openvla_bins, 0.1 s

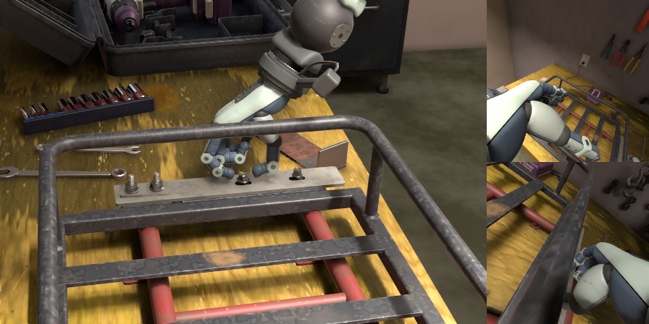R 1 20 945, 6 95 29, -100 5 4, 10, tips 14 24 90, 15 56 92, 6 37 62, -8 34 55. L 240 -186 567, -73 21 66, 45 -58 68, 81, tips 13 10 103, 18 -89 104, 3 -89 105, -11 -90 102. Camera 1470, 2 -86 -50

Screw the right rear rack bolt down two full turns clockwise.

128 128 129 128 104 114 32 128 128 128 128 128 128 128 128 128 128 128 128 128 128 128 128 128 128 255 128 128 128 128 128 128 128 128 128 128 128 128
